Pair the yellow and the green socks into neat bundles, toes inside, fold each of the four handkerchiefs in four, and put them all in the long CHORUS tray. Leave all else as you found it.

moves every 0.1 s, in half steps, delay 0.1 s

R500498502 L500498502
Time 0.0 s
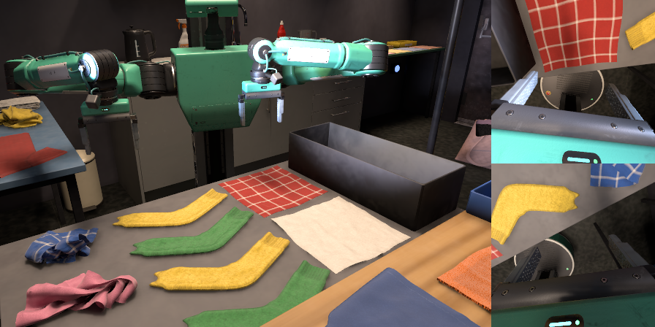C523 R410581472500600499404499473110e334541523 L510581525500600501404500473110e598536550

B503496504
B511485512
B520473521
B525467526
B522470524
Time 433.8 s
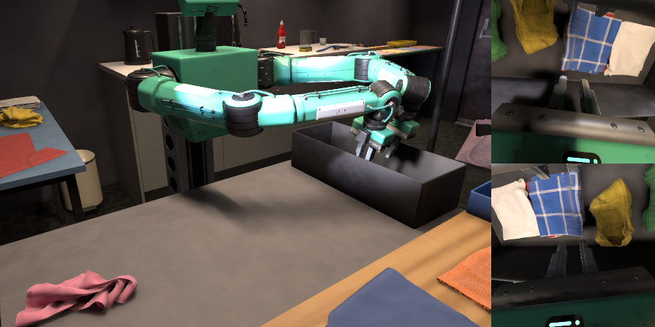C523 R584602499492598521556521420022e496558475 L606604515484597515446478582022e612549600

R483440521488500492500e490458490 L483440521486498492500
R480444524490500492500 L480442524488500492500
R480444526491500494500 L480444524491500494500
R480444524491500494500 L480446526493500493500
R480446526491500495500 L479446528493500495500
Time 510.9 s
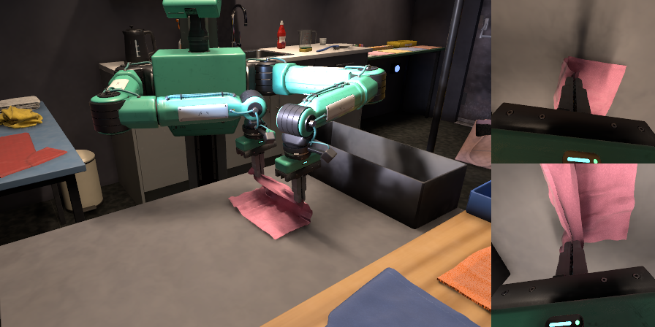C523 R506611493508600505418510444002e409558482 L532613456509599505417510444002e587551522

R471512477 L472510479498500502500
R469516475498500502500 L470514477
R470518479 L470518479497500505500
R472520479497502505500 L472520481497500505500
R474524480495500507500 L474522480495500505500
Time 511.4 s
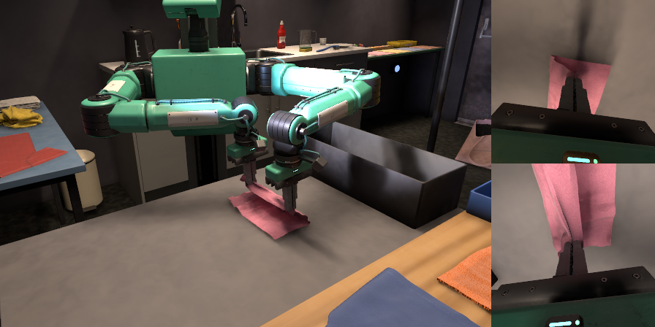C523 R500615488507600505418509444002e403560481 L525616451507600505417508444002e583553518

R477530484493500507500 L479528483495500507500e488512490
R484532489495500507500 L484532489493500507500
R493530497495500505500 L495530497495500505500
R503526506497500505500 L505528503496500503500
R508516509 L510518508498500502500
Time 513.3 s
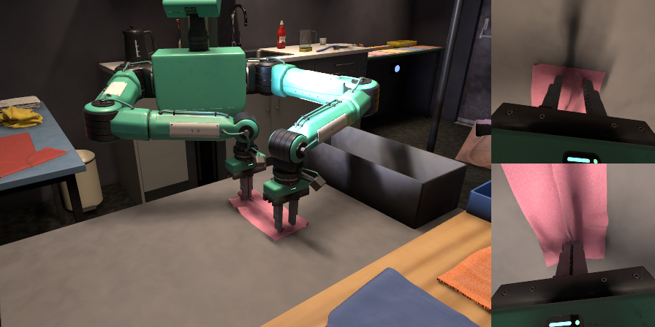C523 R497625485500600500417500444002e405563482 L523627448500600500417500444034e583558518

R498498500508500486500 L506468497500508500500
R498498500513500481500 L508458499500514500500
R498496502515500481500 L509462506498520498500
R498498502513500483500 L514472512496526499500
R498496502509500484500 L517482515494532499500
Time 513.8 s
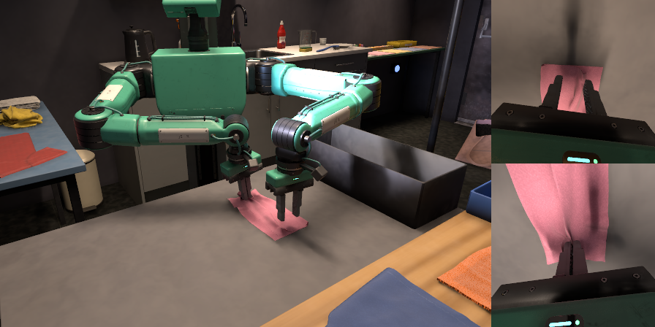C523 R497625485513599509418516445002e398568482 L525619448500600499411500455034e584556519

R498498502508500486500 L520486519494534499500
R498498500508500486500 L522486522494532499500
R498498500510500488500 L527488528494532499500e530494531
R498498500510500486500 L528488530494532499500e533492537
R498496500508502486500 L528490532493532497500e528494534
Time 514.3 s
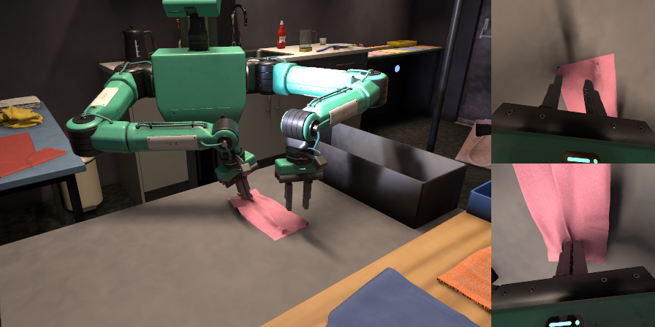C523 R497625485524595517421530447002e392573482 L531616453500600493402498483034e591554526

R498498502508500486500e480518503 L526492530493534497500e527500536
R498496500508500488500 L523490526494534499500
R498496500508500488500 L519490525494532499500
R498500502510500488500 L510496521494532499500
R498498500510500486500 L501496518494532499500
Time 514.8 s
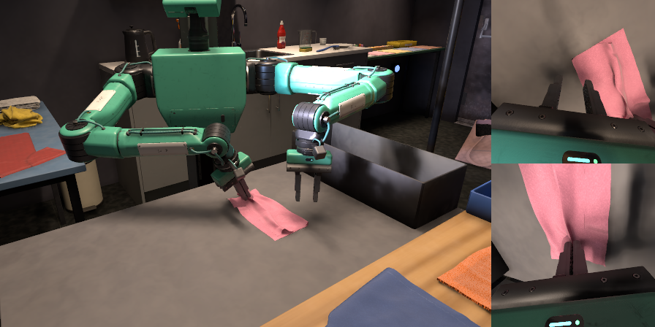C523 R497624485535591524425542449002e386577483 L538615460498599488401499512034e599554536

R498498500508502488500 L493498517494532501500
R498498502505500491500 L485498521492532503500
R498498502505500491500 L480502526492532503500
R498496500505500491500 L477502530492532503500
R496498501506500491500 L472504535492532503500e509502517
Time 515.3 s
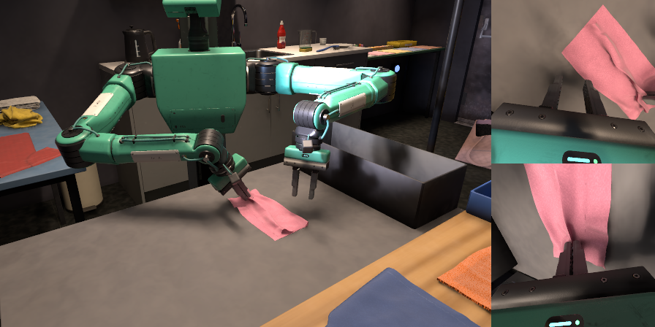C523 R497624485544585529430553453002e382583485 L534615466491598483410499543034e604555543

R498498500507500493500 L468504538493532505500
R498498500505500493500 L466504538493532505500
R498498502505500491500 L468504538493532505500
R498498502505500491500 L468506538492532503500
R498498500506500491500 L466506537491532506500
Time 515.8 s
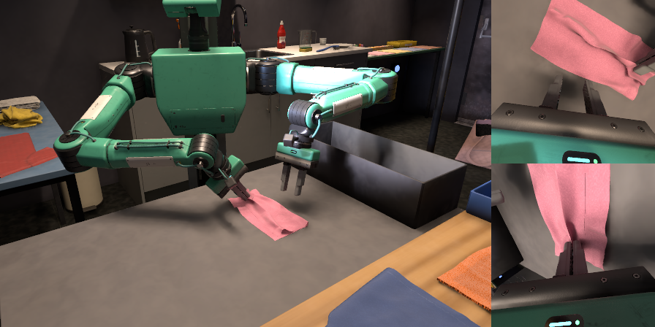C523 R497625485549580533433559455002e380586486 L527616475482596480424499565034e606556547

R498498500505500493500 L458510540491528506500
R498498500503500493500 L447514544493524507500
R498498502503500495500 L438518541495518507500
L439518533495514505500e488508478
R498498500502500498500e498502500 L449516523497510505500
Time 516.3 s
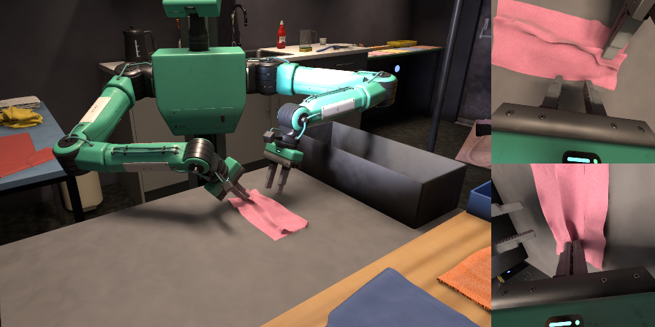C523 R497624484553576536437565457002e378589488 L515620485472594479440500580034e607560549

L464510515497508505500
R498496500 L481502507
L491502506500502500500
hold
hold
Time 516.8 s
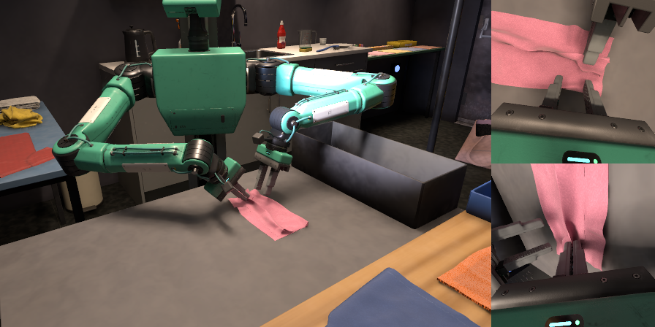C523 R497624484554576537437565458002e377589488 L509622488469593479444500583034e605560545

R498500502500500498500 L494502503500500500466
L489506506
R496502503 L483510509
L483510509
R498502502 L485508507
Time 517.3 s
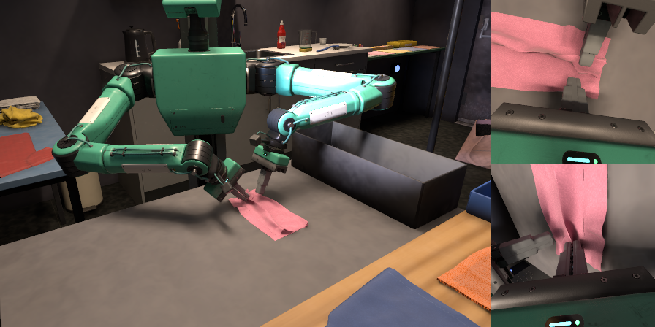C523 R497625484555575536438566458002e377590488 L506624489469593479444500583000e605561544

L489506504
hold
hold
hold
L498500500
L498504500
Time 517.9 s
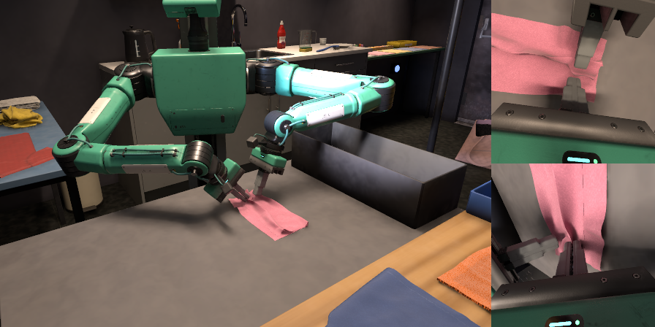C523 R497625485555575537438566458002e377590488 L505625489469593479444500583000e604562543

L496508503
L496508503
L498508502
L498504500
hold
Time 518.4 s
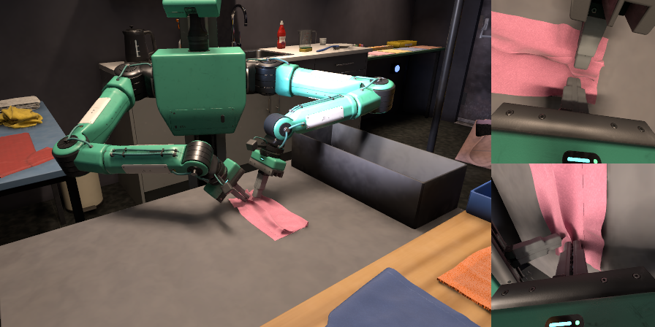C523 R497625485555575537438566458002e377590488 L505628489469593479444500583000e603563542

hold
hold
R498502500502500500500 L500502502498500500500
R498506500 L500504502
hold
hold
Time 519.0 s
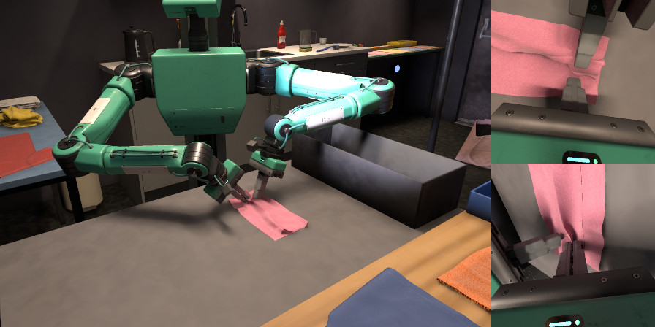C523 R497626484555575537438566458002e377591488 L505628489469592479444500583000e604563543

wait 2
L501500504
L505500507
L510500508
L512500510
L514500512
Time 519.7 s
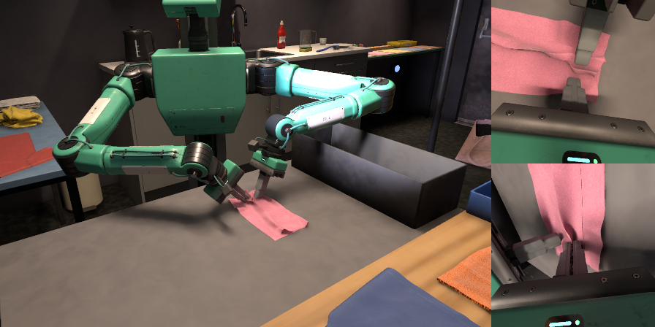C523 R497626484555575537438566458002e377591488 L506628490469592478444500583000e605563544

L514500512
L512500512502502498500
L510500510
L508500509
L505500507
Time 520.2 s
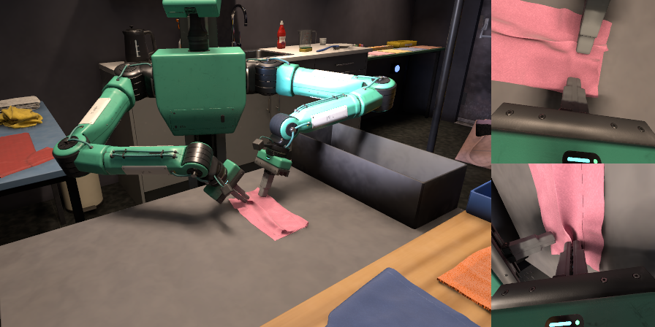C523 R497626484555575537438566458002e377591488 L509628493469593479445500583000e607563548

L503500504
hold
hold
R498494500498502500500
R498488500
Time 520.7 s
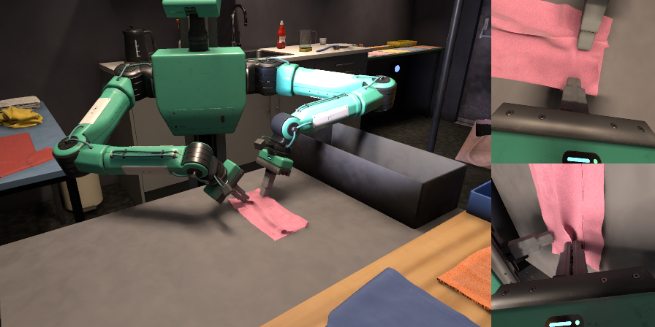C523 R497626484555575537438566458002e377591488 L510628493469593479445500583000e607563549

hold
R498494502
hold
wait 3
R498498500498500500514
hold
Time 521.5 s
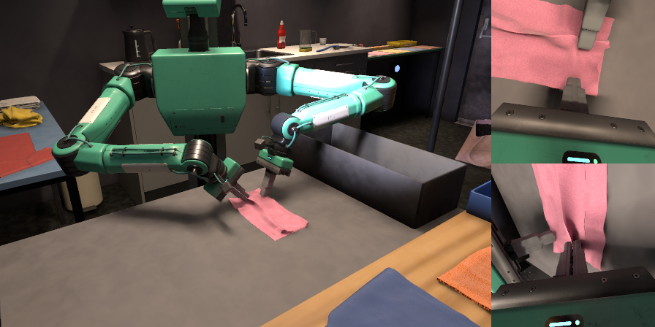C523 R497625485555575536437566458002e377590488 L510628493469593479445500583000e607563549

hold
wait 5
R494498499
R489498496
R484498491502500500500
R482498489
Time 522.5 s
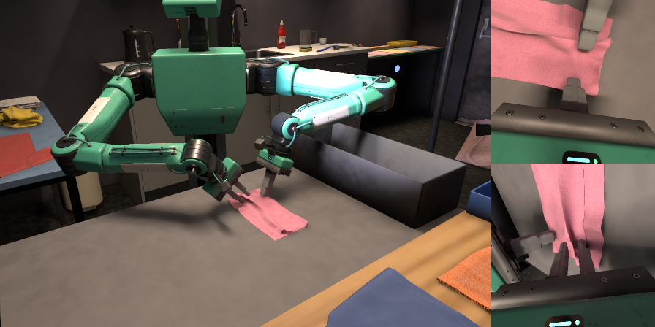C523 R496624484555576536437565458016e376590488 L510628493469593479445500583000e607563549

R479498487
R479496487500498500500
R479496487
R480496489500500502500
R480494489497500505500
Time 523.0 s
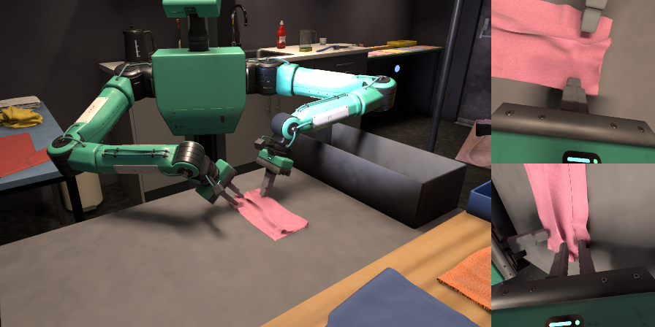C523 R491624481554575537438566458016e373590489 L510628493469593479445500583000e607563549

R482488489494500509500
R484484491494500509500
R486482492495500509500
R489482494495500507500
R491484495495500505500
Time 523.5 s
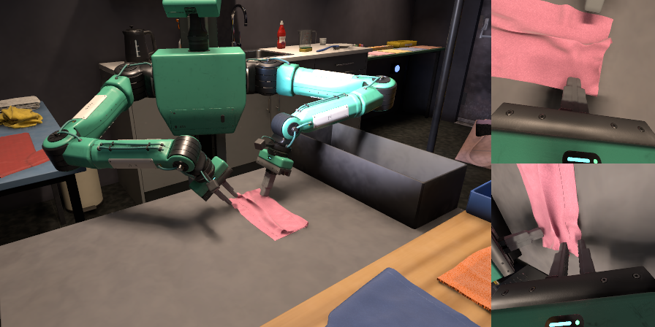C523 R487621478549580534433560456016e371585488 L510628493469593479445500583000e607563549

R493488497497500505500
R494490499
R498494500498500502500
R498498500
hold
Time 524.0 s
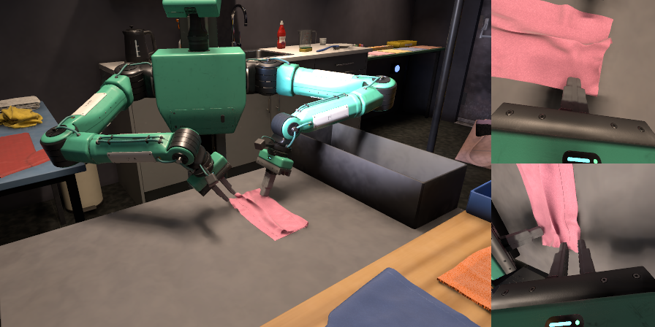C523 R485619477546583532431556454016e372582487 L510628493469593479445500583000e607563549

hold
R498496500498494502500 L500494502
R499494496495490505500 L500488502
R501490494491486508500 L500480500
R500490490491484508500 L500474500500498500500
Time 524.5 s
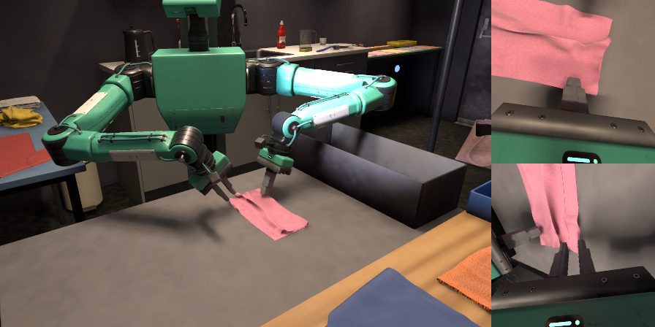C523 R486618476543585532432553450016e373581486 L511627493469593480445500583000e608563550

R500490490491484508500 L502474500
R501492494491486508500e527472489 L502478502
R501492494493490507500e521478492 L500484502
R499494496495492505500e517486495 L500486502
L498492500
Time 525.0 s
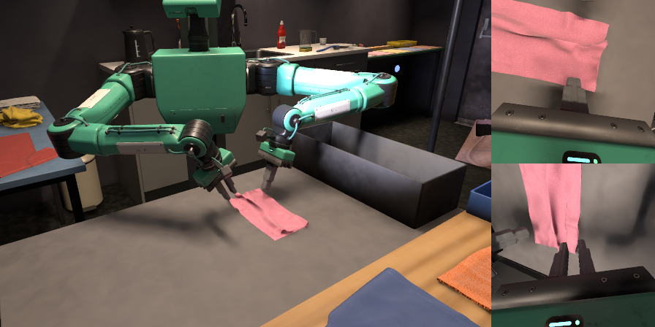C523 R486616474532590531435544438016e380575484 L512622493469593479444500583000e608560551

R498498500
hold
hold
R498498498498494500540 L502496498498500502540
R499496496496486503540 L503494495498500502540
R501496494492478503540 L506494491500500500540
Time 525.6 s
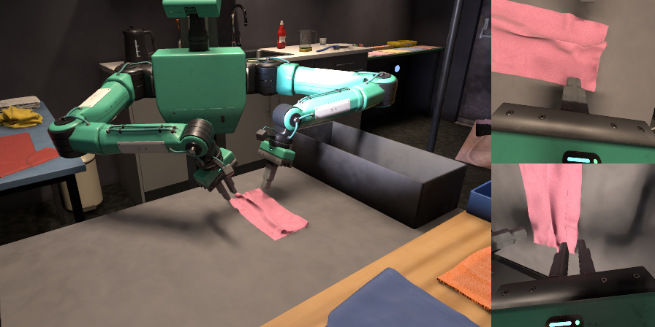C523 R486616473531590530436544436017e380574483 L512622493469593479444500583000e608560551

R503496491491472504540 L508492486500500498538
R500496490491470504540 L510492486
R503496491489470504523 L510492486
R503496491489470504500 L508494488
R503496491489470504500 L508496488
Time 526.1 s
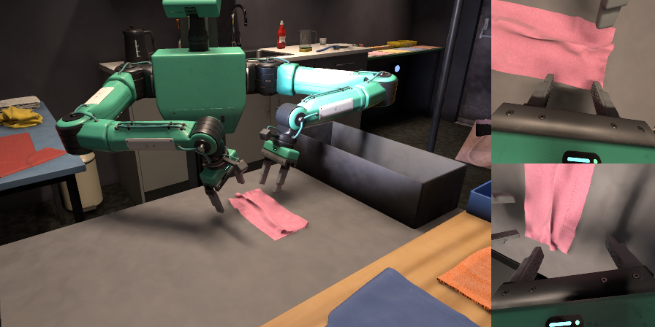C523 R487616470519594529454535418100e389570482 L514620489469593479444500583060e609560551

R503498491491470504500 L508496488
R505498491491470506500 L508496488
R505498491489470506500 L506496489500500502500
R507498493489470504500 L506496489
R505498493490470502500e524484500 L506496489
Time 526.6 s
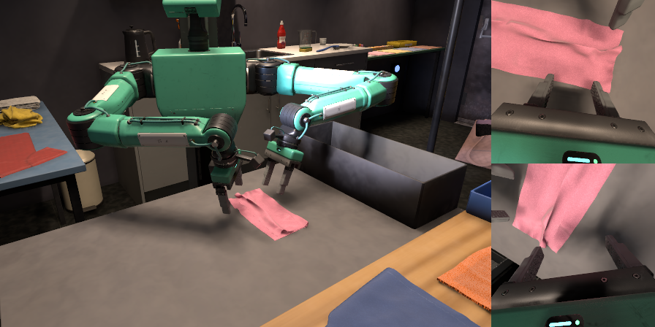C523 R488615468508596525474527407100e395568481 L516620486469593479444500583060e609560552

R505498491490470502500 L506498491
R508498490490470500500 L506500489
R513500494489470498500 L506500489
R515502493489470498500 L506500487500500498500
R517502495489470498500 L506500487
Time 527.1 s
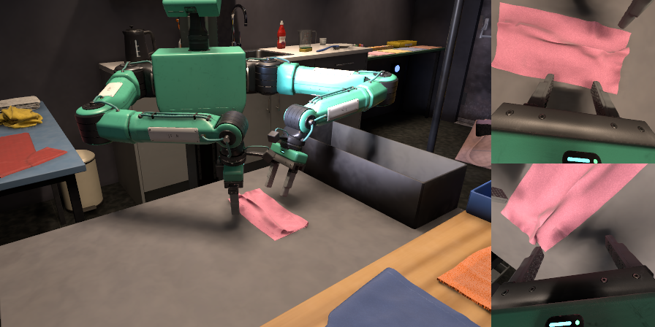C523 R491615465501598518501518402100e401565481 L519620483468592479444499583060e609560551

R519502495489470496500 L506502487
R522502496489470496500 L506504489
R522504498489470496500 L505504491
R522504500489470496500 L505502491
R518504501489470496500 L501502494500500498500
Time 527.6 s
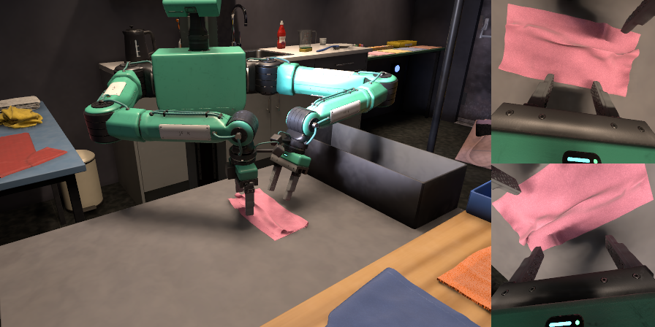C523 R497617464500600508530508405100e407564482 L521621479469593479444500583060e608560550

R517504503491470497500e517496503 L499504494
R521510506493474497500e519494503 L499508496502500498500
R528514509493476497500e527502505 L500512498502500498500e496502489
R524516512496482499500 L498512500502500498500
R518510509498488498500 L498504498
